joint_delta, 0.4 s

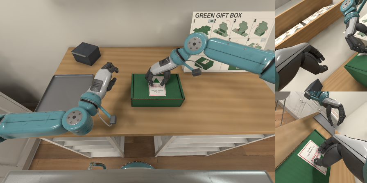R joints 81 38 -84 93 101 -57 -41, 476 -88 89, 1 0 -100, 4 100 0, 30, tips 15 24 124, 21 69 125, 4 69 125. L joints 50 48 -87 133 135 70 -88, 464 94 153, 79 -22 -57, -55 15 -82, 20, tips 15 -29 125, 21 -64 125, 4 -64 125. Torso joints 344. Base. Head 0 54. Camera 127 0 510, 58 0 -81, 0 -100 0

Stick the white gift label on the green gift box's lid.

R504539500592476506562499t500500500i500500500m500499500 L500499500500500501499499t500500500i500500500m500500500 B500500500
